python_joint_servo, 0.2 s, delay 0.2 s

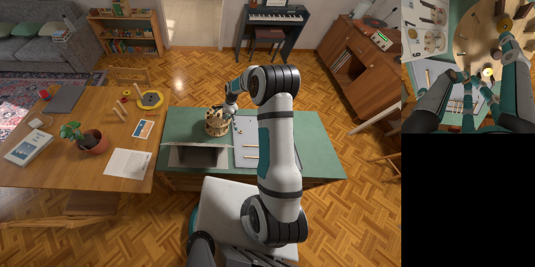R joints -15 50 88 -3 43 51, 633 148 202, -1 -4 -100, 83 -56 1, 3, tips 0 -9 146, 89 -29 145, 6 8 146, -6 8 147, -99 -32 140. Torso joints 864. Base. Camera 10 202 995, 50 10 -86, 20 -98 0
arm.servo_j([-0.265, 0.869, 1.540, -0.044, 0.752, 0.892])
arm.gripper.move(0.003)
arm.move_thumb(0.000, -0.009, 0.146)
arm.move_index(0.089, -0.029, 0.145)
arm.move_middle(0.006, 0.008, 0.146)
arm.move_ring(-0.006, 0.008, 0.147)
arm.move_little(-0.099, -0.032, 0.140)
torso.move(0.864)
base.move(0.000, 0.000, 0.000)

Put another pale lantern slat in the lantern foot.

arm.servo_j([-0.264, 0.916, 1.528, -0.046, 0.714, 0.893])
arm.gripper.move(0.000)
arm.move_thumb(0.001, 0.004, 0.138)
arm.move_index(0.090, -0.029, 0.145)
arm.move_middle(0.001, -0.001, 0.140)
arm.move_ring(0.000, -0.003, 0.139)
arm.move_little(-0.100, -0.032, 0.140)
